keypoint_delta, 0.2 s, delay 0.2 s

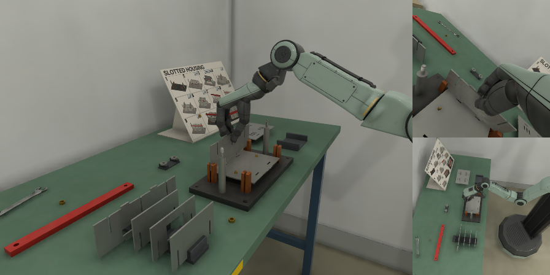R 67 276 790, -6 100 3, -92 -7 39, 0, tips 20 49 148, 27 67 150, 6 64 149, -17 61 145. Base. Camera 390, -1 33 94, 100 2 0

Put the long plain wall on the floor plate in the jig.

R501513499499500501499500501t502522491i500486494m500496498r500498499 B500500500
